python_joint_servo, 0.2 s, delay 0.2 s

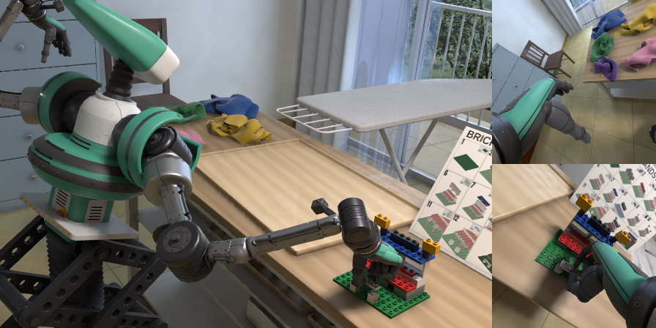R joints 144 130 -92 85 91 -87 -39, 253 -698 35, 1 5 -100, 100 -8 0, 4, tips 18 33 106, 18 60 107, 7 45 63, -10 43 55, -22 42 51. L joints 115 132 -32 122 111 -110 21, 196 471 289, -2 0 -100, -90 -43 2, 96, tips 15 12 123, 21 -106 124, 4 -106 125, -13 -107 122, -28 -104 102. Torso joints 112. Base. Camera -658 -1230 719, 66 65 -39, 72 -70 5
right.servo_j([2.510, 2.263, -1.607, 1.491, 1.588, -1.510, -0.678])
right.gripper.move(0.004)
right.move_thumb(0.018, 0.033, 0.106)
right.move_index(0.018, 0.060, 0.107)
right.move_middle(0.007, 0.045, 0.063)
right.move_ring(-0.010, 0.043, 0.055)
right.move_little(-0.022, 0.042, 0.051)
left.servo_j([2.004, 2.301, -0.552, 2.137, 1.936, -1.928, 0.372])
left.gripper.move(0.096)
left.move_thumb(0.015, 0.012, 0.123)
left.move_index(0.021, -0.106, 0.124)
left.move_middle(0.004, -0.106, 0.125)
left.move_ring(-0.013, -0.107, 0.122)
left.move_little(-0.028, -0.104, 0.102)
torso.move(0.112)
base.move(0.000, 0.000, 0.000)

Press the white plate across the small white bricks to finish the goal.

right.servo_j([2.511, 2.265, -1.616, 1.492, 1.585, -1.499, -0.680])
right.gripper.move(0.000)
right.move_thumb(0.018, 0.038, 0.104)
right.move_index(0.020, 0.052, 0.104)
right.move_middle(0.007, 0.045, 0.062)
right.move_ring(-0.010, 0.044, 0.055)
